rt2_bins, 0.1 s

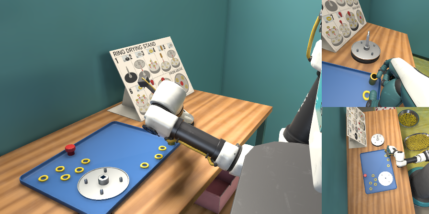R 436 -372 70, 39 -13 -91, -29 -96 1, 18, tips 17 24 106, 17 70 107, 6 43 74, -10 40 66, -21 39 60. Base. Camera 137 380 502, 36 -85 -39, -92 -39 0

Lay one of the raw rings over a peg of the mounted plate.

0 128 138 122 131 137 135 207 128 128 128 128 128 128 128 128 128 128 128 128 128 128 128 128 128 128
